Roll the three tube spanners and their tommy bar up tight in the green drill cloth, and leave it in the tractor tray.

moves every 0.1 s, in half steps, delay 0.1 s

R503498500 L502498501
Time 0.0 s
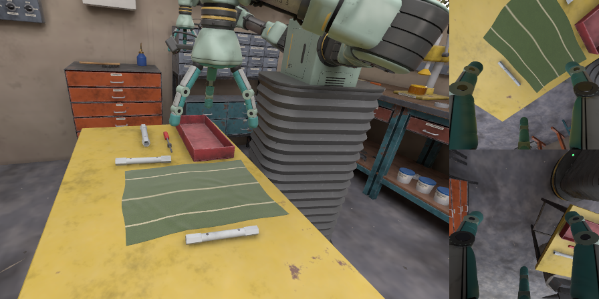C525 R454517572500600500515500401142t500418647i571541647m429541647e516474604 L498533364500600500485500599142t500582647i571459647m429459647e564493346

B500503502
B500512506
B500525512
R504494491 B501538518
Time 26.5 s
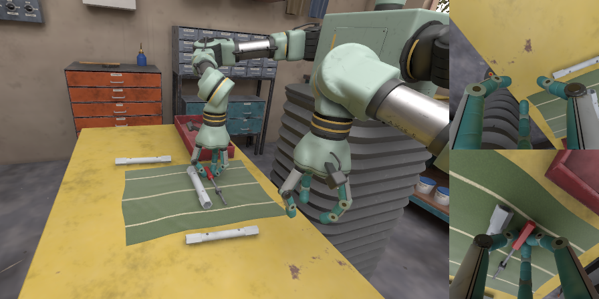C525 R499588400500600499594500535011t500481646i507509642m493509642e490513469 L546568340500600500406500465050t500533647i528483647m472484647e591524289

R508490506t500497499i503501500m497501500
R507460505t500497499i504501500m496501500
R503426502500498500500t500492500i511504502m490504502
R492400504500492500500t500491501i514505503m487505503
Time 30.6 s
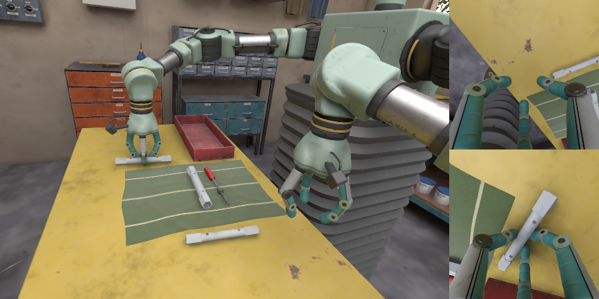C525 R447588414500600500473500596019t500480646i513510645m486510645e489506467 L546568341500600500406500465050t500533647i528483647m472484647e591524289

Rt500515493i488490493
R505494503i493490495m507491495
R505462503m505491496
R505426503500502500500
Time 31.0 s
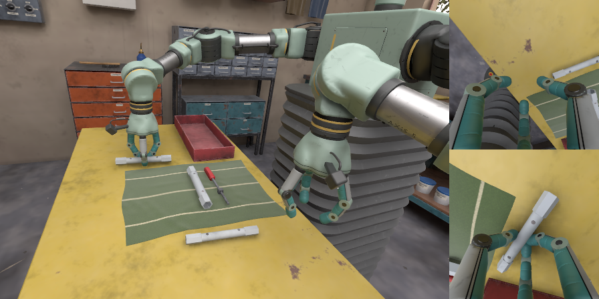C525 R447588414500600500473500596012t500480646i506509642m493509642e489506467 L546568340500600500406500465050t500533647i528483647m472484647e591524289

R511390498499508502500
R527382492499518502500
R561406479499538502500
R591438468499560502500t500516493i495489495
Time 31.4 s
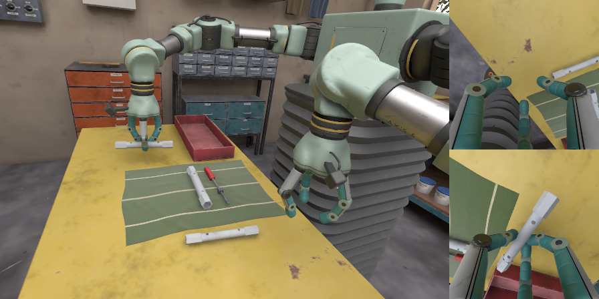C525 R449573414499600499478501598012t500480646i506509642m493509642e488497471 L546568341500600500406500465050t500533647i528483647m472484647e591524289

R616470459497576500500
R624486455497584500500
R627494454494586501500i495489495m505490495
R628496453494588501500
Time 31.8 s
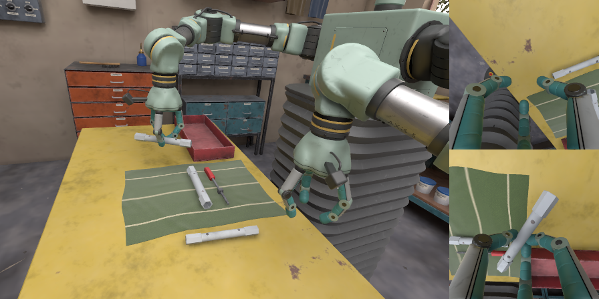C525 R467568407498600498518502598012t500480646i506508642m493508642e488492474 L546568341500600500406500465050t500533647i528483647m472484647e591524289

R630498454496588502500
R631496452496588502500
R628498453496588502500i496489495m504490496
R628500453494588501500
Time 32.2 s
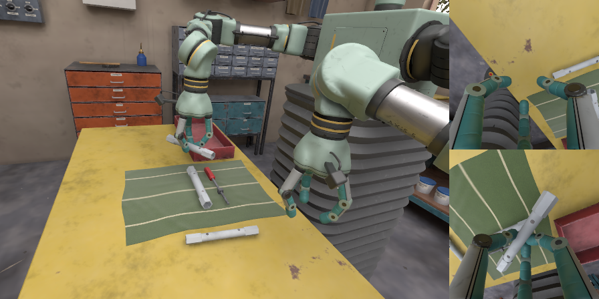C525 R487568399496600497561505579012t500479646i506508642m493508642e488494471 L546568341500600500406500465050t500533647i528483647m472484647e591524289

R625512453494586501500
R619528459494580501500
R590554472493558510500t500517492i497489496m503490496
R557574488489534519500
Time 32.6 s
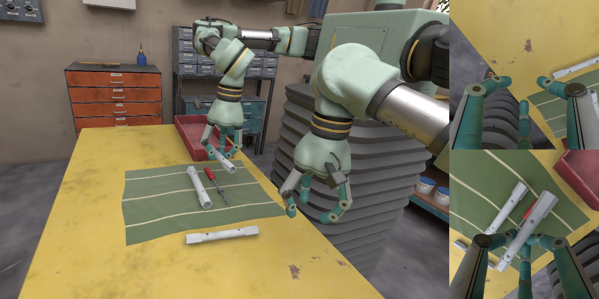C525 R506571392493600497590507544011t500479647i506507642m493507642e489499461 L546568340500600500406500465050t500533647i528483647m472484647e591524289

R533580501487514530500
R521572508485504536500
R509554504486500534500
R494538498489498526500
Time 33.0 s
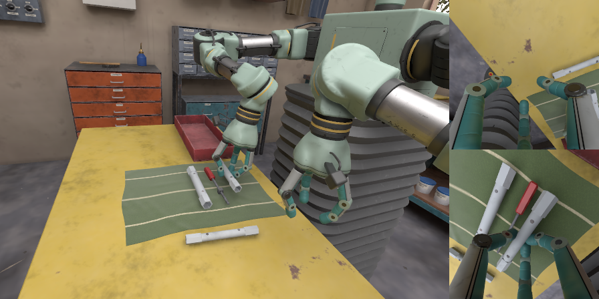C525 R511583391477597492591524534011t500479647i507507642m492507642e491508456 L546568341500600500406500465050t500533647i528483647m472484647e591524289

R479522492493498517500
R468510490i498489497m502490497
R464502489
R461498490
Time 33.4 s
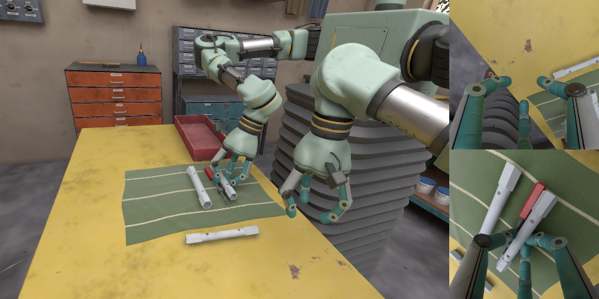C525 R508587390468594488588534533012t500479647i507507642m492507642e491511454 L546568340500600500406500465050t500533647i528483647m472484647e591524289

R460498487
R462498488
R472498491
Rt500518491i499488497m502490497
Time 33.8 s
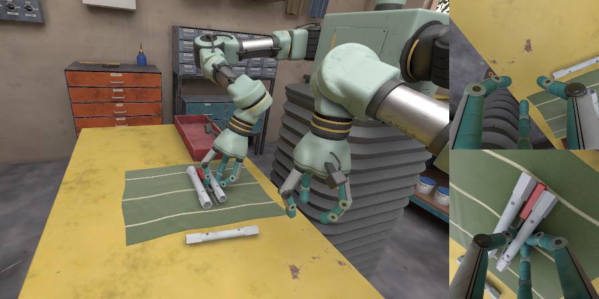C525 R502587387468594488588534533012t500479647i506507642m492507642e491511455 L546568340500600500406500465050t500533647i528483647m472484647e591524289

R497496500499500502500
hold
hold
hold
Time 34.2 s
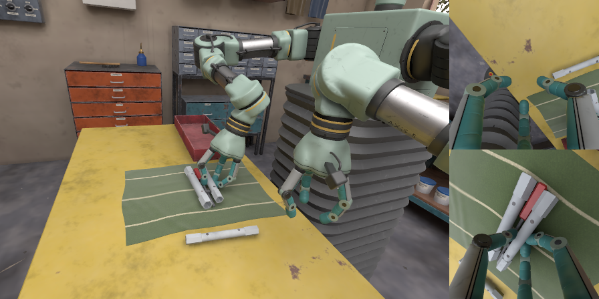C525 R500587387468594488588534533012t500479647i507507643m492507643e491511455 L546568340500600500406500465050t500533647i528483647m472484647e591524289

R503496502t500509496i499496499m501496499 L481502503500526500500t500498500i497502499m503502499
R507494505t500501500i499500500m501500500 L459506503500552500500t500493498i491506497m509505497
R508494506t500499500i501501500m499501500 L442510503500576500500t500498499i497502499m503502499
R508486506t500498500i503501500m497501500 L434512503500584500500t500493498i491505497m509505497
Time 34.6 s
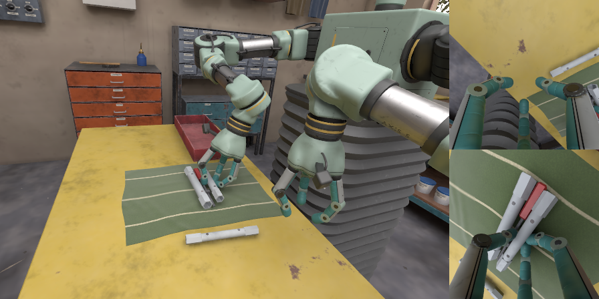C525 R501587387468594488588535533014t500478647i507508643m492508643e491511455 L542569341500600500402500480039t500529646i523486645m476486645e589523290

R507458505t500497499i504501500m496501500 L434512503500586500500t500502501i503498501m497498501
R505422506t500493499i512505501m489504501 L434512503500586500500i504498502
R504398522501500496500t500490500i517507503m484507503 L436512501499586502500m495497502
R504394544503500492500t500493500i516506503m486506503 L436512501499586502500
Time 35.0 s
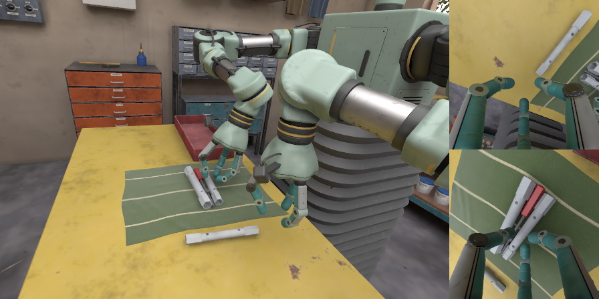C525 R502580387468594488588535533027t500472646i514511644m485511644e491507455 L531571341501600500404501526041t500529646i525486646m476486646e582520292

R503420583504502488500m490504502 L434512503499586502500
R504450613507500483500i506502501 L434512503500586500500
R504478637507500480500m497501501 L434512503500586500500
R505490647508500479500 L433512502500586500500e456492525
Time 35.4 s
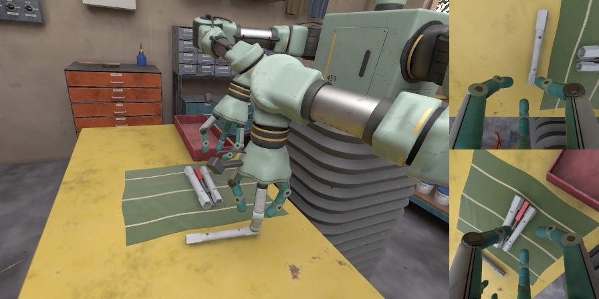C525 R502568400474596490590528534048t500467647i527516646m473516646e489498466 L521574340501600500426501568044t500530646i526485647m474485646e574516294

R505494647508500479500 L434512503499586502500e455490527
R506496648509500477500 L437510503500582503500
R508496647510500478500 L456508501499560502500
R506496648510500478500
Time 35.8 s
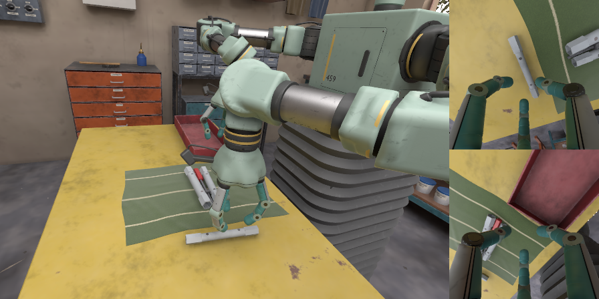C525 R503568423486599494592516535049t500467647i528517646m472516647e490497490 L510576341500600500464500593044t500530646i526485647m474485646e567514298

R508496647510500478500 L493498500500514500500
R505496640508500479500
R505496601506500485500
R504496557
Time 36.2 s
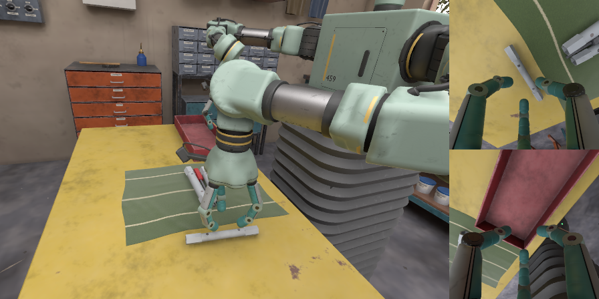C525 R503567447497600499594503535049t500467647i528517646m472516647e497496513 L508576341500600500474500597044t500530646i526485647m474485646e565513300

R503498519502500497500
L501500498
hold
hold
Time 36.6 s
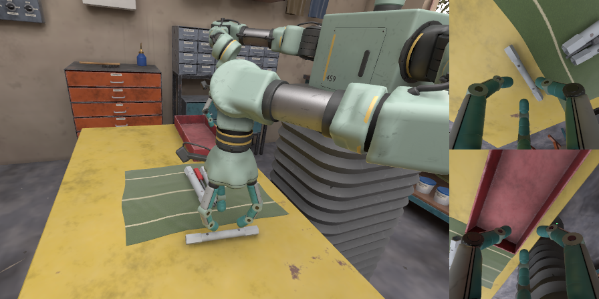C525 R504567451500600500594500535049t500467647i528517646m472516647e501496521 L508576340500600500474500597044t500530646i526485647m474485646e565513300

hold
hold
L503496502
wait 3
R503498500 L504518501
L506538499
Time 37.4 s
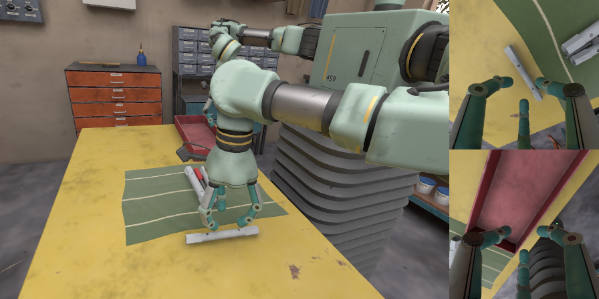C525 R504567451500600500594500535049t500467647i528517646m472516647e501496520 L508576341500600500474500597044t500530646i526485647m474485646e565513300

L508558499
L508560499
L507544497
hold
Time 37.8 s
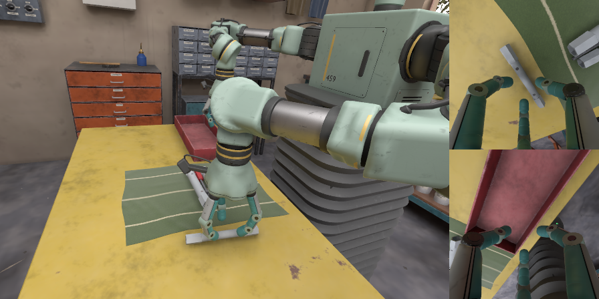C525 R504567451500600500594500535049t500467647i528517646m472516647e501496520 L509584341501600500474500597044t500530646i526485647m474485646e566517300

L503506500
hold
hold
L502500501t500497500i496502500m503502500
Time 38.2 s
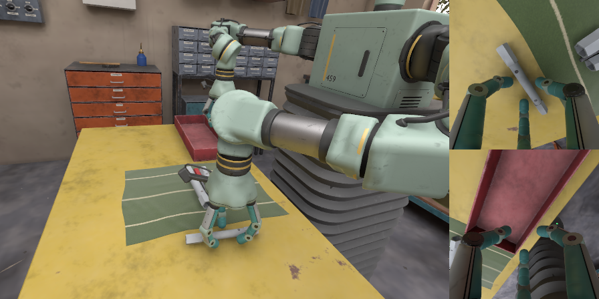C525 R504567451500600500594500535049t500467647i528517646m472516647e501496520 L509587340500600500474500597044t500530646i526485647m474485646e566519300

L502504501t500489500i489506500m510506500
L502506501t500489500
L503506500t500489500i489506499m510506500
Lt500498500i495503499m504503500
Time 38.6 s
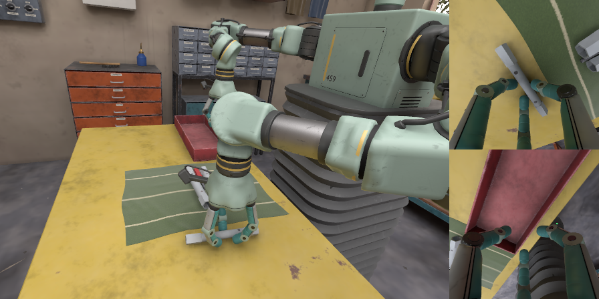C525 R504567451500600500594500535049t500467647i528517646m472516647e501496520 L509588341500600500474500597024t500520646i517490647m483490647e566520300

Lt500503500i495503500m504503500
Lt500496498i496503498m504503498
Lt500489496i490507494m510506494
Lt500482493i485510490m515509490
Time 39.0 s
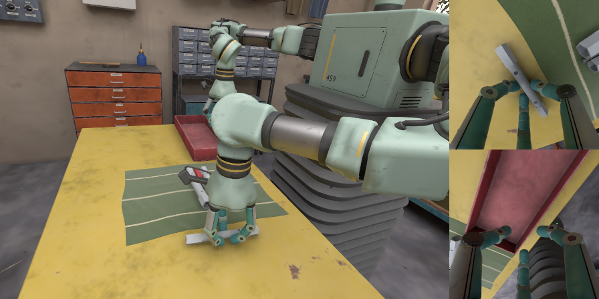C525 R504567451500600500594500535049t500467647i528517646m472516647e501496520 L509588340500600500474500597018t500521647i512492646m487492646e566520300

L502492501t500483492i484511489m516510489
L502462501i488510491m512510492
L501428506500494500500i490510492m510509493
L495410521500476503500
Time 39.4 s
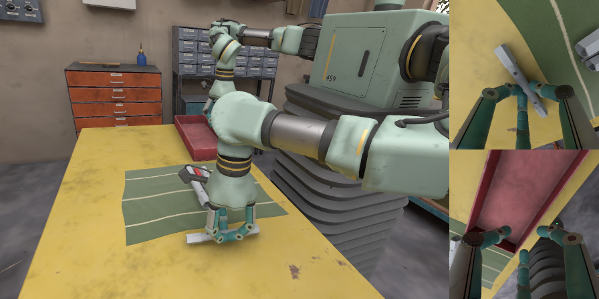C525 R504567451500600500594500535049t500467647i528517646m472516647e501496520 L509586341500600500474500597008t500518646i506493643m494493642e566520300

L491416545500454503500
L487444564502434504500e462500530
L483468573502424504500e457520541
L482486578502418504500e454532548
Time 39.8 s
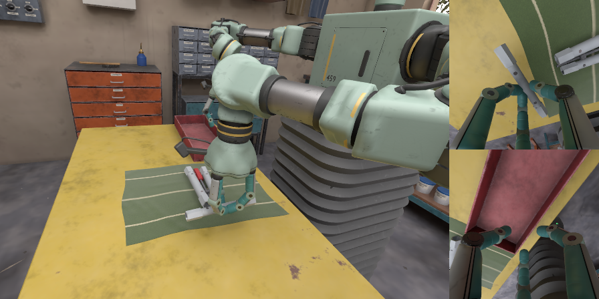C525 R504567451500600500594500535049t500467647i528517646m472516647e501496520 L507574347499600500451499587008t500518646i506493643m494493642e563514301

L481494580502418504500e453536553
L481496580502416504500
L481498580502418504500
L482498578502416504500e452508555
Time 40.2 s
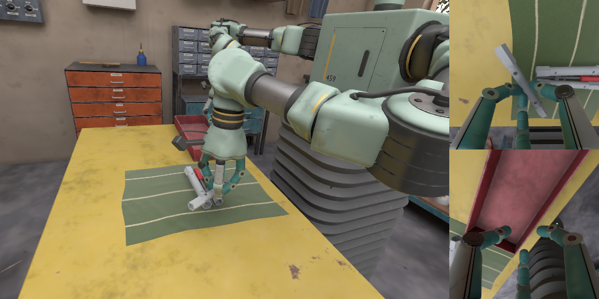C525 R504567451500600500594500535049t500467647i528517646m472516647e501496520 L504573360497600500418497557008t500518646i506493643m494493642e556519309

L482498578502416504500e453496553
L482496578502416504500e453486553
L482496578502416504500e452486559
L482500578502418504500e454492563
